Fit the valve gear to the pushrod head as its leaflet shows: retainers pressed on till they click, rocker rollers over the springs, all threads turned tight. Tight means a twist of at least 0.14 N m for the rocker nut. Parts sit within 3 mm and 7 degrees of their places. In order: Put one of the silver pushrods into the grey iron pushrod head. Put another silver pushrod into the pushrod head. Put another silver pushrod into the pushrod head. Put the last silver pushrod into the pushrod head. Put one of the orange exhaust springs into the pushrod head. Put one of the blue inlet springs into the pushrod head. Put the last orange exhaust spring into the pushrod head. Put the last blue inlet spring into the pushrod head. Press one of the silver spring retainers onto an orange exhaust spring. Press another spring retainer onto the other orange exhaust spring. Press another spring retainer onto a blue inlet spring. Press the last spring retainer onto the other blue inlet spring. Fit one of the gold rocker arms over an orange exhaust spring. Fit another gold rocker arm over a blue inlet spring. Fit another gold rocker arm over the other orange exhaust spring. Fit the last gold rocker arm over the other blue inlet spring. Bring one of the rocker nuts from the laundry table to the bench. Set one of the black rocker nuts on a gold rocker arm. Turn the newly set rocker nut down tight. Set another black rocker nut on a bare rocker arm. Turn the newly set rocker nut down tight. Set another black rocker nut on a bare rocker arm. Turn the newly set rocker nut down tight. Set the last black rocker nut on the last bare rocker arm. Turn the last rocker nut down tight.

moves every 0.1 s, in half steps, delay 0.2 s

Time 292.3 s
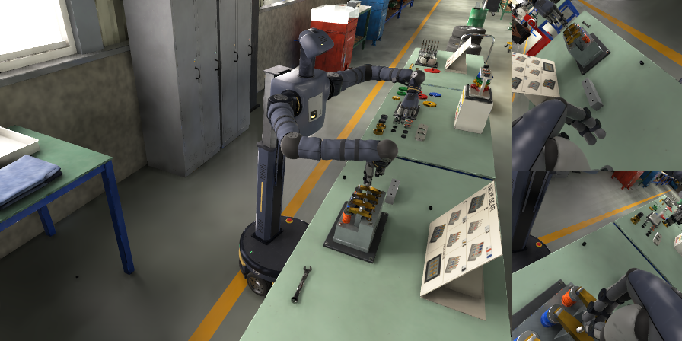C532 R607686539500600500521500598000t515542624i524551626m507551625r490541561l479540555e533649538 L688682681500600500546500589032t515477624i524429626m506429625r490460566l478461559e658647764

R396486496500556500500r500500502l500500502
R402488496500552500500i499504500r500500501
R416490496500544500500l500500501
R438492497502534500500
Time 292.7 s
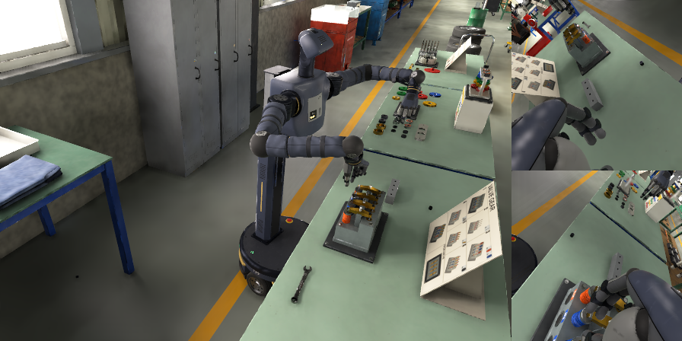C532 R587684538500600500556500583021t515529624i524565625m507565625r490540566l479539558e504648541 L688682681500600500546500589032t515477624i524429626m506429625r490460566l478461559e658647764

R458496497502524500500
R478498497500512500500
R494498499500504500500
R500500500
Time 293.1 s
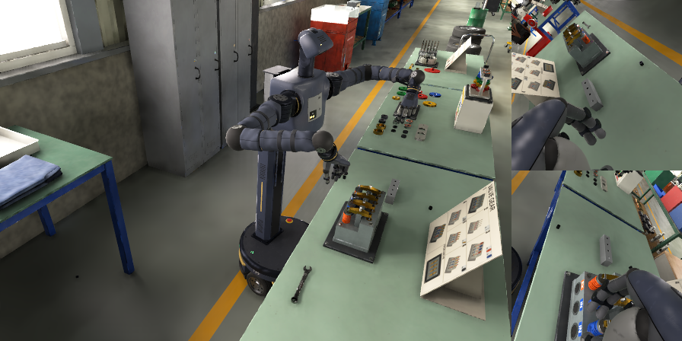C532 R572682537500600500576500564023t515527624i523566626m507566626r490540566l479539559e485647549 L688682681500600500546500589032t515477624i524429626m506429625r490460566l478461559e658647764

hold
B500500499
B500500493
B500500482
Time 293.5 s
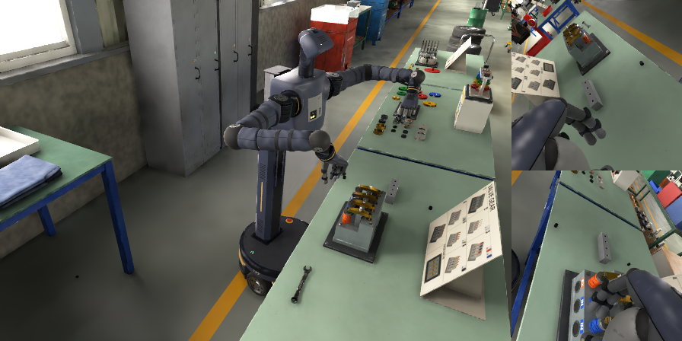C532 R571682537500600500578500563023t515527624i523566626m507566626r490540566l479539559e484647549 L688682681500600500546500589032t515477624i524429626m506429625r490460566l478461559e658647764

B500500468
R496500498 L498500496 B500500456
B500500446
B500500438
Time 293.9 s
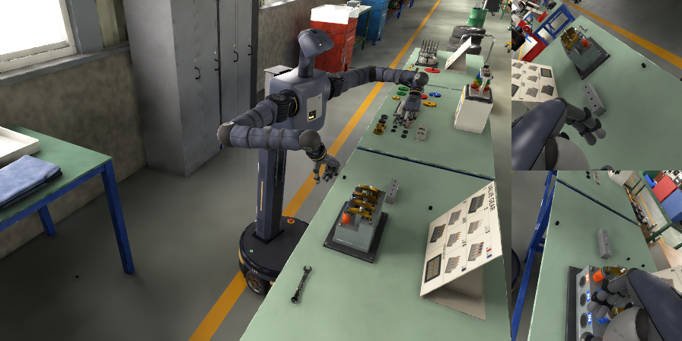C532 R562682536500600500582500558023t515527624i523566626m507566626r490540566l479539559e477647553 L688682671500600500552500586032t515477624i524429626m506429625r490460566l478461559e662647758

R498500500 B500500432
B500500428
B500500426
L498498498 B500500427
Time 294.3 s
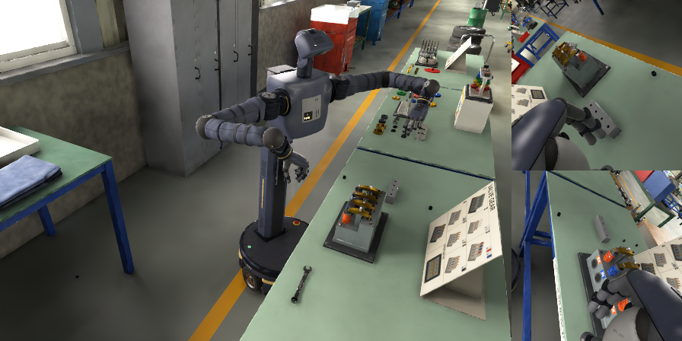C532 R534682536500600500592500540023t515527624i523566626m507566626r490540566l479539559e456647568 L684682643500600500568500574032t515477624i524429626m506429625r490460566l478461559e676647735

B500500431
L500500500 B500500437
B500500444
L502500502 B500500454
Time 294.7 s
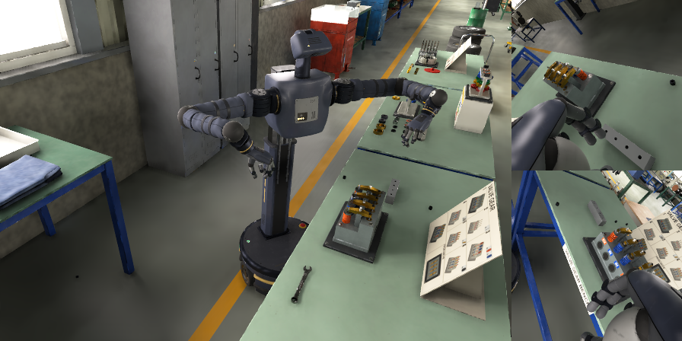C532 R500682543500600500599500517023t515527624i523566626m507566626r490540566l479539559e430647597 L672682611500600500583500555032t515477624i524429626m506429625r490460566l478461559e687647698

L502500502 B500500466
L502500502 B500500478
R504498500 B500500490
L504500502
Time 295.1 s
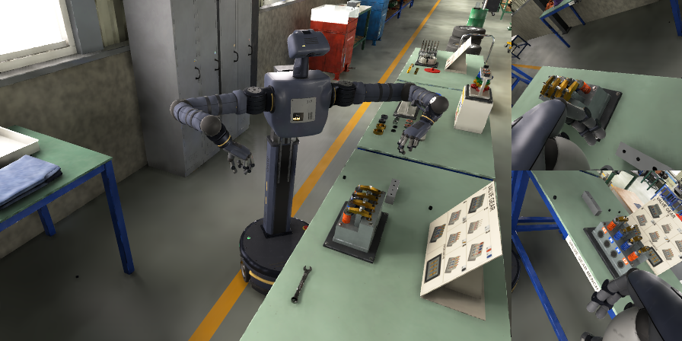C532 R486682549500600500600500506023t515527624i523566626m507566626r490540566l479539559e423647609 L665682598500600500589500546032t515477624i524429626m506429625r490460566l478461559e689647684

hold
hold
R500500498
hold
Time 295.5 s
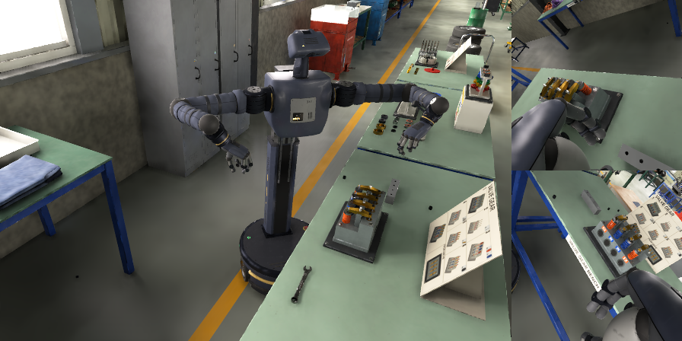C532 R486682550500600500600500505023t515527624i523566626m507566626r490540566l479539559e422647611 L665682597500600500589500545032t515477624i524429626m506429625r490460566l478461559e689647682

hold
hold
R500500500502492502500
R500500500503482504500
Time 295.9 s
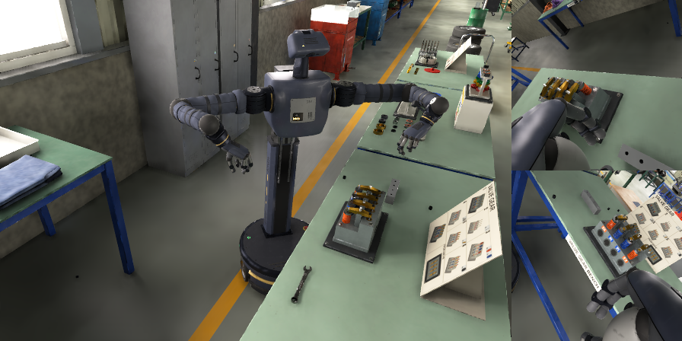C532 R486682549500600500600500505023t515527624i523566626m507566626r490540566l479539559e422647611 L665682597500600500589500545032t515477624i524429626m506429625r490460566l478461559e689647682

R502500498505474509500
R502500498507470511500
R502500498507468511500
R502500500507468511500
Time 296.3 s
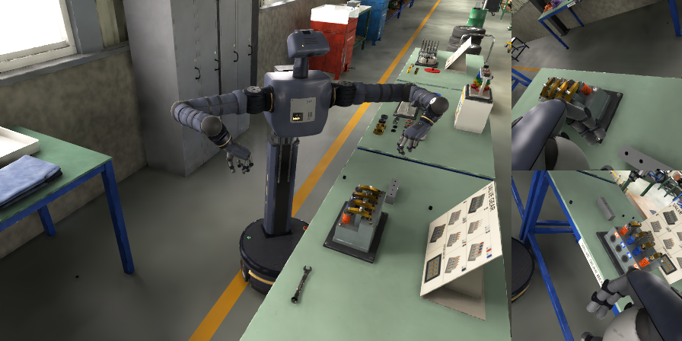C532 R486682549495600503598504521023t515527624i523566626m507566626r490540566l479539559e424647606 L665682597500600500589500545032t515477624i524429626m506429625r490460566l478461559e689647682

R502500500505468513500
R502500500505468513500
R502500500505466513500
R502500500503468512500
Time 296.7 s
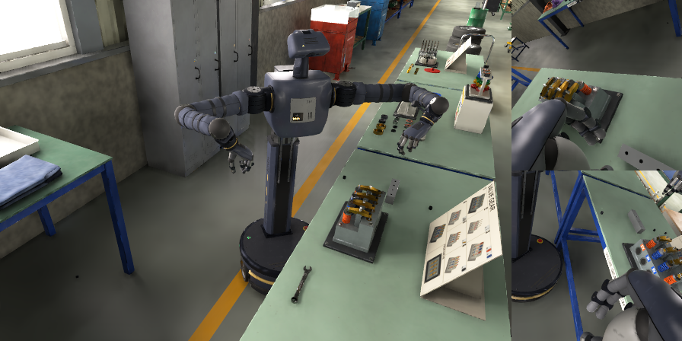C532 R486682549486599504589511544023t515527624i523566626m507566626r490540566l479539559e430648597 L665682597500600500589500545032t515477624i524429626m506429625r490460566l478461559e689647682

R504500500502468514500
R504500500500468514500
R502500502501468512500e519492476
R502500502501468512500
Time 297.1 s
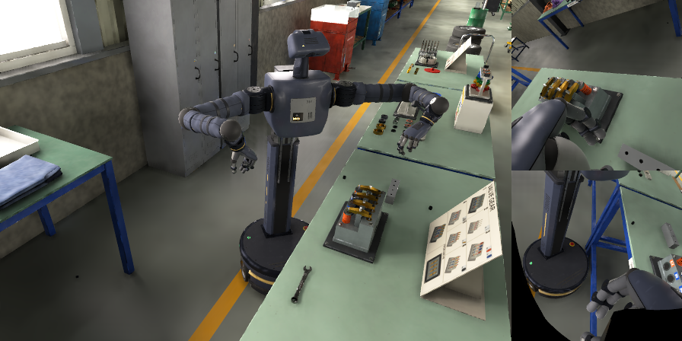C532 R486682549475597502573518566023t515527624i523566626m507566626r490540566l479539559e435648590 L665682597500600500589500545032t515477624i524429626m506429625r490460566l478461559e689647682

R502500502498468514500e516484484 Le500500498
R502502502496468514500e514474488
R502500502497470512500e511466491
R502500502497470512500e511472491
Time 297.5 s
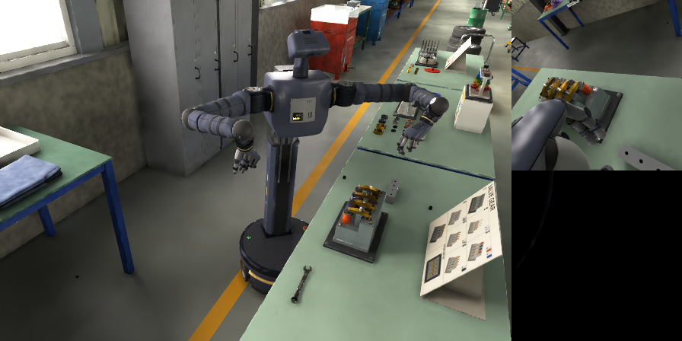C532 R486682549465593492550526583023t515527624i523566626m507566626r490540566l479539559e440644585 L665682597500600500589500545032t515477624i524429626m506429625r490460566l478461559e689647682

R502500504495470511500e509472495
R500502504495472509500
R500500502495476507500e506484497
R500500500497482506500
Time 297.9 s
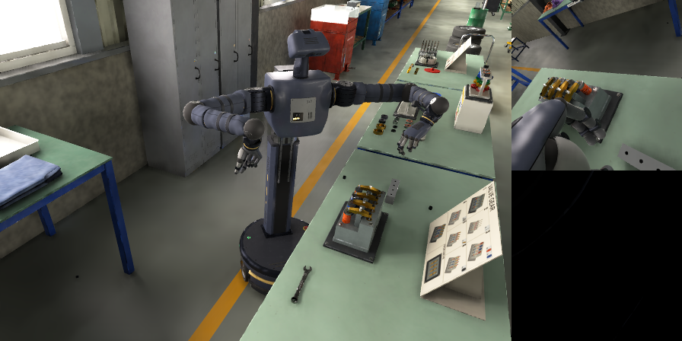C532 R486682549461590482530532590023t515527624i523566626m507566626r490540566l479539559e442639584 L665682597500600500589500545032t515477624i524429626m506429625r490460566l478461559e689647682

R500500500
hold
R500500500500500500500
hold
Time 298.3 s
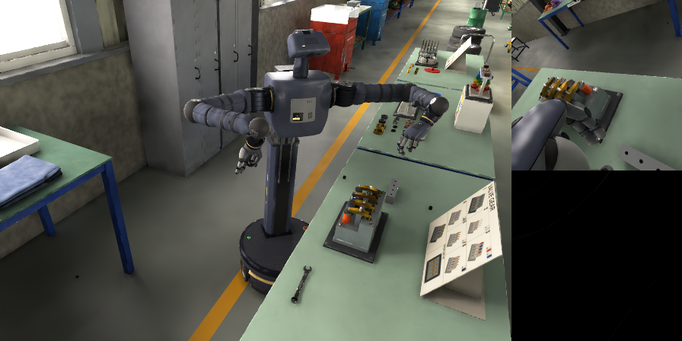C532 R486682549460588476519534592023t515527624i523566626m507566626r490540566l479539559e442637583 L665682597500600500589500545032t515477624i524429626m506429625r490460566l478461559e689647682

R500502500498502500500
R500514496496508502500e500490502
R501528492496516503500e502488500
R499540488493524505500e504498497
R500550486491528507500
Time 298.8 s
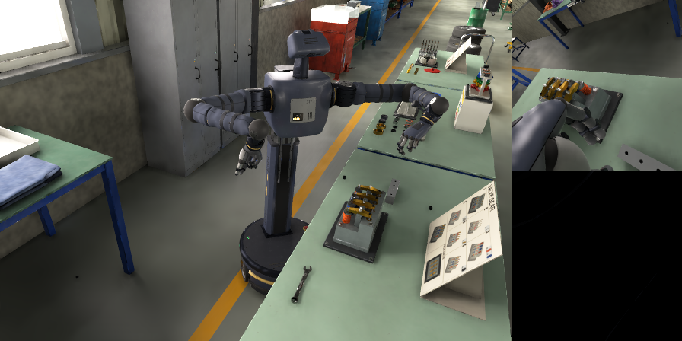C532 R486684549458588476523536590023t515527624i523566626m507566626r490540566l479539559e442636583 L665682597500600500589500545032t515477624i524429626m506429625r490460566l478461559e689647682

R500556484489532507500
R500558484489532507500
R500558484491532509500
R500558484491532509500
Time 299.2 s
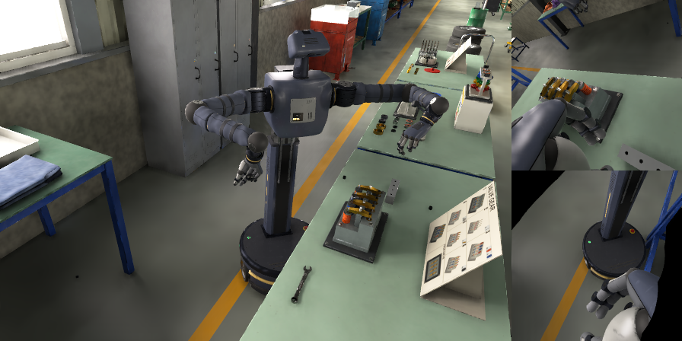C532 R486695545448584481541543580023t515527624i523566626m507566626r490540566l479539559e444638582 L665682597500600500589500545032t515477624i524429626m506429625r490460566l478461559e689647682

R500556484491532509500
R500556482493534509500
R500558482493534509500
R500558482493532509500
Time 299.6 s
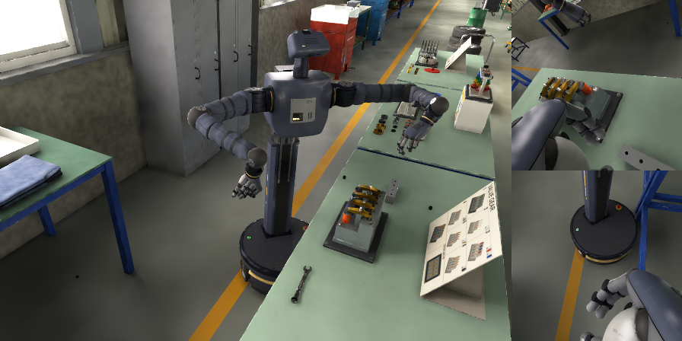C532 R485708542438578490555552565023t515527624i523566626m507566626r490540566l479539559e446642579 L665682597500600500589500545032t515477624i524429626m506429625r490460566l478461559e689647682

R500556482493532511500
R500556482495532511500
R500558482497532512500
R498558482497532512500
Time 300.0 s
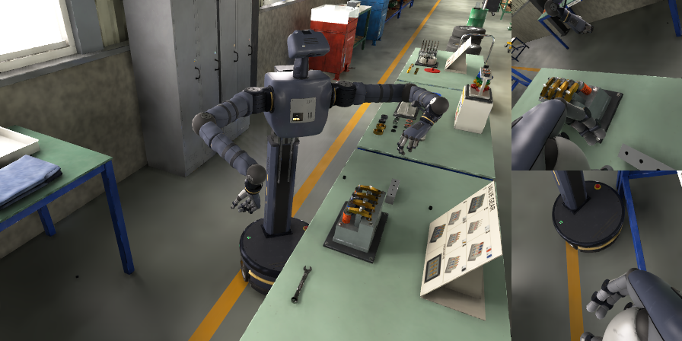C532 R485721538431572504565560547023t515527624i523566626m507566626r490540566l479539559e451648576 L665682597500600500589500545032t515477624i524429626m506429625r490460566l478461559e689647682

R498558482495532511500
R498558482497534512500
R498556482497532512500
R498552484499530510500
